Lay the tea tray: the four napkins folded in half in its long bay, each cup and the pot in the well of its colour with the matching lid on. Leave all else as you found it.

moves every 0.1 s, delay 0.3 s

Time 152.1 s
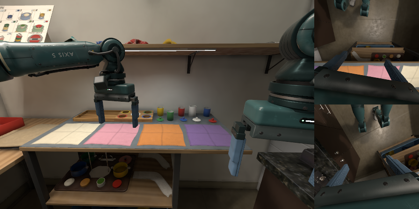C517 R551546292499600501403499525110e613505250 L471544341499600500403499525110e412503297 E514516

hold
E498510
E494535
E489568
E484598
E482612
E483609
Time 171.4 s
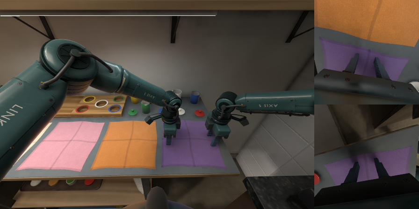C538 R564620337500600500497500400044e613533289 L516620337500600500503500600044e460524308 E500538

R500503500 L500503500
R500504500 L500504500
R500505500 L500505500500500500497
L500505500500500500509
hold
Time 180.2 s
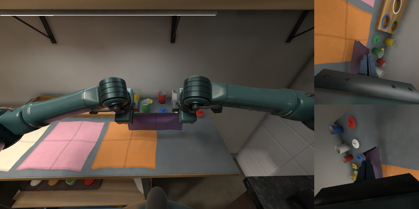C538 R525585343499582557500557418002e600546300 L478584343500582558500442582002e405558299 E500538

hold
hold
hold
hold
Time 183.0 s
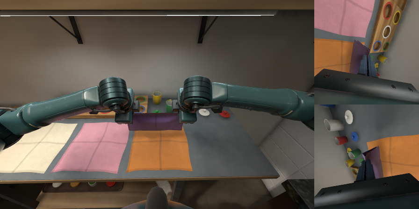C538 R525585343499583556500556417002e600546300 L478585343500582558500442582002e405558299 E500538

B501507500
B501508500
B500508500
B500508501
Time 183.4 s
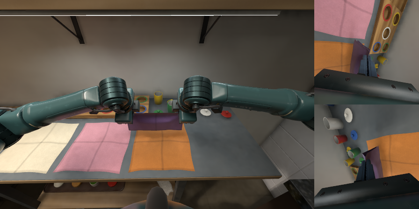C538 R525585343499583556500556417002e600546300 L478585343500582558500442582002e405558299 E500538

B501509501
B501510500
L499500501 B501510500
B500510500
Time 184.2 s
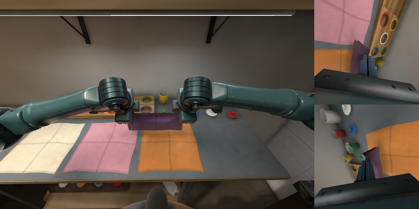C538 R525585343499583556500556417002e599546300 L478584343500582558500442582002e405558299 E500538

B501511500
B500510500
B500510500
B501510500
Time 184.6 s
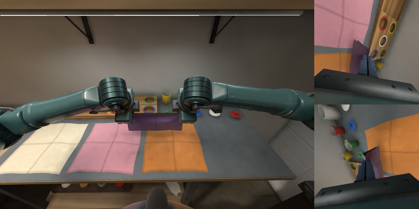C538 R525585343499583556500556417002e600546300 L478584343500582558500442582002e405558299 E500538

B501509500
B500508500
B500508500
B501508501
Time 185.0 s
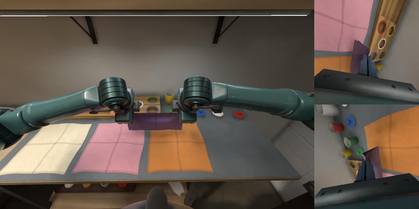C538 R525585343499582557500557418002e600546300 L478584344500582558500442582002e405558300 E500538

B501507501
B500506500
B500505500
B500504500
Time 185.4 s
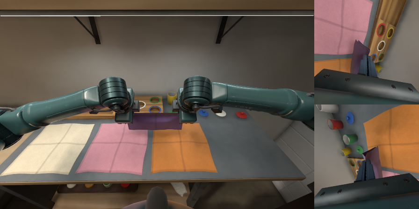C538 R525585343499582557500557418002e600546300 L478584344500582558500442582002e405558300 E500538

B500504500
hold
B500502500
hold
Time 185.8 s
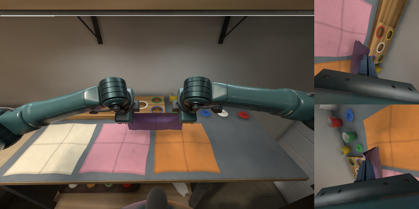C538 R525585343499583556500556417002e600546300 L478584343500582558500442582002e405558299 E500538

hold
hold
R500500500
R500500500 L500500500
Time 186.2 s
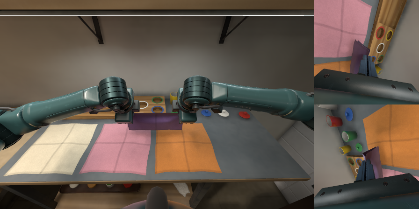C538 R525585343499583556500556417002e600546300 L478584343500582558500442582002e405558299 E500538

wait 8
R500500500 L500500500
hold
hold
hold
hold
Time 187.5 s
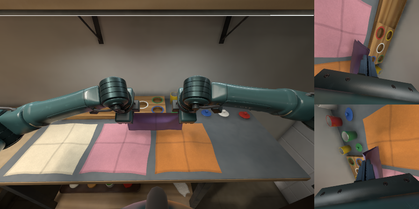C538 R525585343500583556500556417002e600546300 L478584343500582558500442582002e405558300 E500538

hold
B498503500
B495510500
B491517500
B489521500
B490519500
B494512500
B498504500
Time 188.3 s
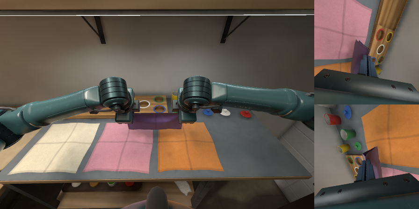C538 R525585343499583556500556417002e600546300 L478584343500582557500443582002e405558299 E500538

B500503500
B500507500
B500512501
B500516501
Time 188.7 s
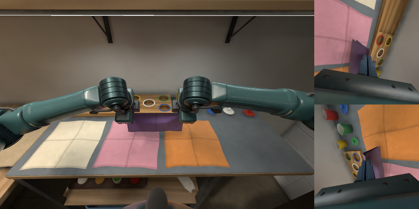C538 R525585343500583557500557417002e599546300 L478584343500582558500442582002e405558300 E500538

B500520500
B500524500
B500527500
B500530500
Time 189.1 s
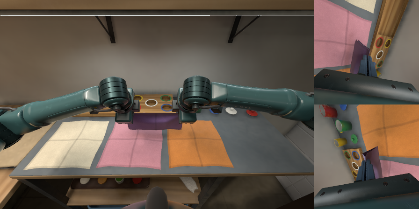C538 R525585343499583556500556417002e598546300 L478584343500582558500442582002e404558300 E500538

B499532500
B499534501
B500536501
B500537500
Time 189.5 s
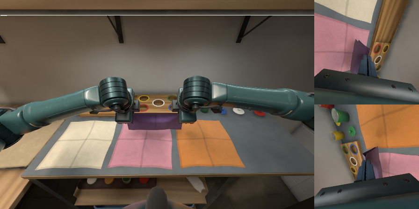C538 R525585343500583556500556417002e598546300 L478584343500582558500442582002e404558299 E500538

B500537500
B500536501
B499536501
B499535500
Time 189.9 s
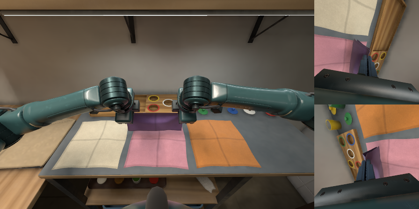C538 R525585343500583556500556417002e598546300 L478584343500582558500442582002e404558299 E500538

B500534500
B500532500
B500529500
B500526500
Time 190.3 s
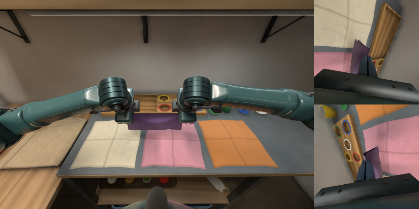C538 R525585343500582557500557418002e598546300 L478584344500582558500442582002e404558300 E500538

B500523501
B500519501
B500516500
B499512500
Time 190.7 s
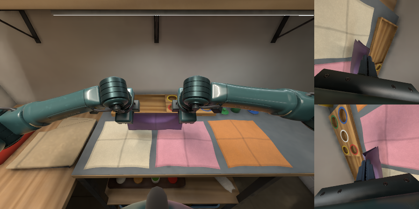C538 R525585343500583556500557417002e599546300 L478584343500582558500442582002e404558299 E500538

B499507500
hold
hold
hold
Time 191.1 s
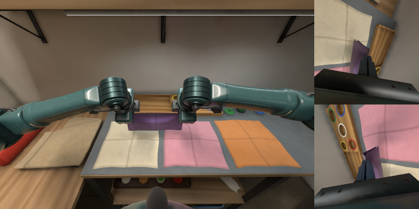C538 R525585343500583556500556417002e600546300 L478584343500582558500442582002e406558299 E500538

hold
hold
hold
R498500505 L498500505
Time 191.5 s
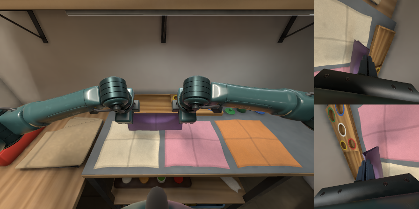C538 R525585343500583556500556417002e600546300 L478584343500582558500442582002e405558299 E500538

R495500512501500500500 L494500512501500500500
R492500519502500500500 L491500519502500500500
R490500523503500500500 L489500523503500500500
R490500525503500500500 L488500525503500500500
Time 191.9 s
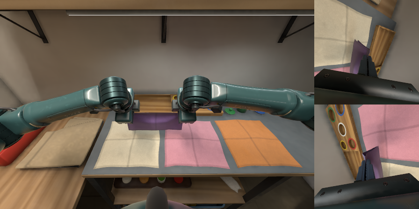C538 R524585345500582557500557418002e598547301 L477584345500582558500442582002e405558299 E500538

R491499526503500500500 L489500526503500500500
R491499526503501500500 L489500526503500500500
R492500526503501500500 L490500526503500500500
R493500527504500500500e488499505 L490500527503500500500
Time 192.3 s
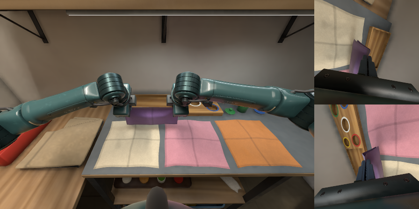C538 R521585354500581559500559419002e594547303 L474584354500580560500440580002e403558298 E500538

R494500527504500500500e488496505 L491500527503500501500
R494499527503500500500e487497505 L492500527503500501500
R496500527503500499500 L492500527504500500500
R497500528504501500500 L493499527504500500500
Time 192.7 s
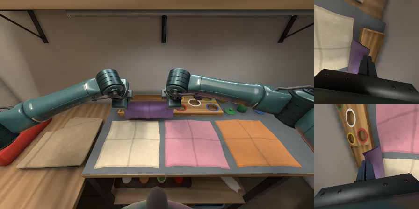C538 R516584367500577563500563422002e587547306 L469584367501577564500436577002e403558298 E500538

R498500528504501500500 L494500527504500501500e507497505
R499500528504500500500 L495501528504499501500e507496505
R499502528504500499500 L496501528504499500500
R500503528504501499500 L496502527504500500500
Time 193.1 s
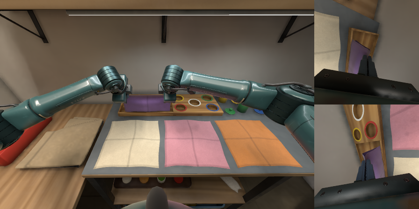C538 R514584379500575567499567425002e581547308 L467584379501574567501433574002e406558300 E500538

R500503528504501500500 L496503527504500500500
R501504528504500500500 L496505527504499501500
R501505528505500500500 L497506528504499501500
R502506528505500500500 L497507528504500501500
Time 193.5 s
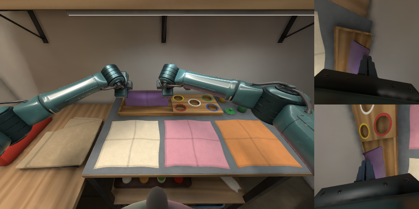C538 R513585390500571570500570429002e576548310 L466585390501571571501429571002e409558302 E500538

R501507527504500499500 L496507527504500500500
R501506527504501499500 L497507526504499500500
R502506527505501500500 L497506526504499501500
R503506523504501500500 L498506522504499501500
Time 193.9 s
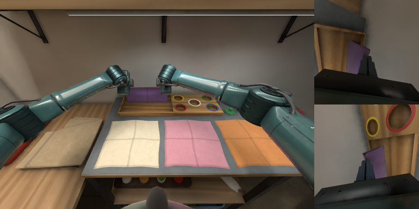C538 R512587402499567574500574433002e569550311 L466587402501567575501425567002e415559304 E500538

R503505518503501499500 L498505517503499500500
R503503513503500499500 L497504513502499500500
R503502509 L498502509502500501500
R504501505501501500500
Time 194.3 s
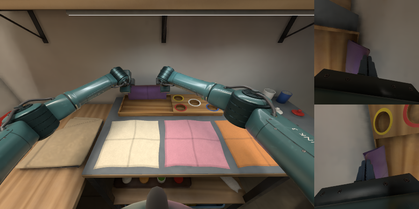C538 R512590413500563578500578437002e559552311 L466590413501562578501422562002e423559307 E500538

L497500501
L497500501500499500500
hold
hold
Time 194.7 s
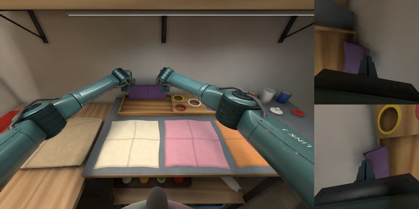C538 R512591417499560580500580440002e554552311 L466591417501560580501420560002e427560308 E500538

hold
hold
hold
R503502498 L498502497
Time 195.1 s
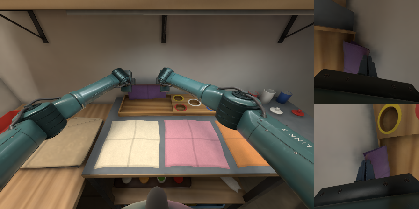C538 R512591417499560580500580440002e554553311 L465591417501560580501420560002e427560308 E500538

R504504496499501500500 L497504494499499500500
R504507493498501500500 L496507491498499500500
R504509490497501499500 L496509489497499501500
R505510489497501499500 L496510488497499501500
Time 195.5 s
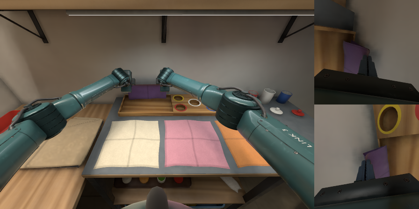C538 R512591416499560580500580440002e555553311 L465591417501560580501420560002e426560308 E500538

R505510489497501500500 L496511488497499500500
R505511489496501499500 L496511488496499500500
R505512490496501499500 L496511488496499501500
R505512490496501499500 L496512489496499501500
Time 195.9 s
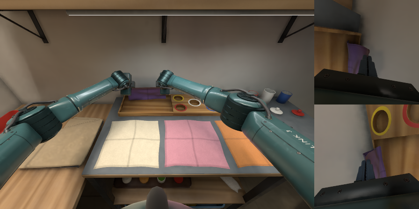C538 R511595412499563577500577437002e560555311 L465595412501563577501423563002e422562306 E500538

R505512490496502499500 L497513489496499501500e494499498
R505512490496502499500 L496513489495498501500e495499498
R504512489495501499500 L496512489495498500500
R505513489495501500500 L496513489495499500500
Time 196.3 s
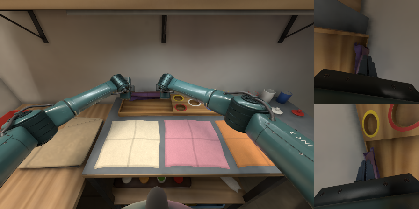C538 R511599408499567574500574433002e562556310 L465599408501567574501426567002e420564305 E500538

R505512490496501500500 L497512489496499501500
R505512490496501499500e505500500 L497512489496499501500
R504512489496501499500 L496512489496499501500
R504511489496501499500 L496512489496499501500
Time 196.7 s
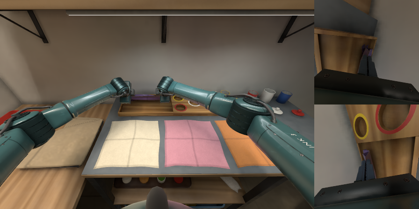C538 R511605402499572569500569428002e564558310 L465605402501572569500431572002e418565304 E500538

R505512489496502499500 L497512488496499500500
R505512490496502499500 L497512488496499500500
R504512490496501499500 L496511489496499501500
R504510491497501499500 L496510491497499501500
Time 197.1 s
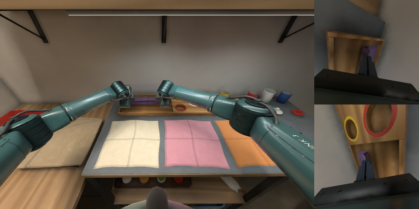C538 R511609397499576565500565424002e566559310 L465610398501576565500435576002e416566303 E500538

R505508493498501499500 L497508492497499501500
R504506495498501499500 L497506494
R504505496 L497504496
L496503498
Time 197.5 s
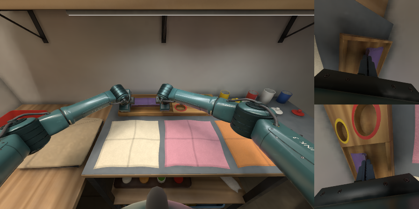C538 R511614393500579562499562421002e567560309 L465614393501579562500438579002e415568301 E500538

L497501499499499500500
L497501500
hold
R504501500499501499512 L497500500500499501512
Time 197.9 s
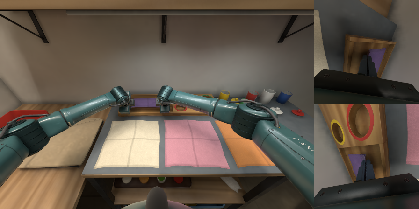C538 R511615392500580561500561420002e567561309 L465615392501579561500439579002e415568301 E500538

hold
R502500500
L501500499
hold
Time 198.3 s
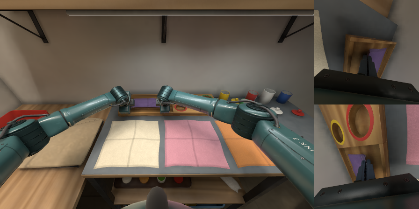C538 R512615392501580560499560420011e567561309 L464615392500580561500439580009e414568301 E500538

hold
hold
hold
R499495496 L501495496
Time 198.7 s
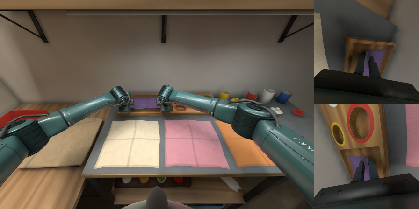C538 R512615392501580560499560420014e567561309 L464615392500580560500440580014e414568301 E500538

R498489491 L502489492
R498483485 L501483487499500500500
R498480481499500501500 L500480482498500500500
R497479478495500501500 L499479478496500500500
R497481476492500500500 L498481476492500500500
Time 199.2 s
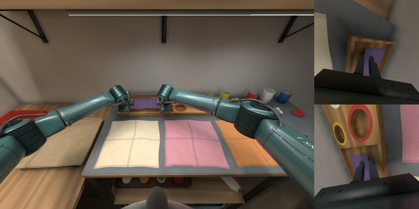C538 R512611388501580560499560420014e570559309 L464611388500580560500440580014e412567300 E500538

R496487473490500500500 L496487473489500500500
R494495470488500500508 L494494471488500500508
R491499469487500500500 L492499469487500499500e489494495
R488501469487500500511 L490502469486500499511e488494494
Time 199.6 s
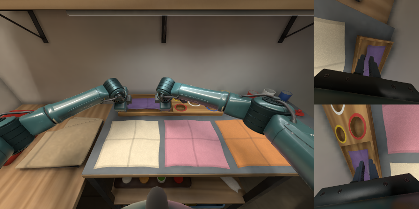C538 R510603377500586552499552414014e574555309 L463603377500586551500449586014e407563299 E500538

R487503470486500500500 L488503469486500500500
R486504470486500500508 L487503469486500500508
R486504470486501500500 L487504469486501500500
R486504470486501500505 L487505468486501500505
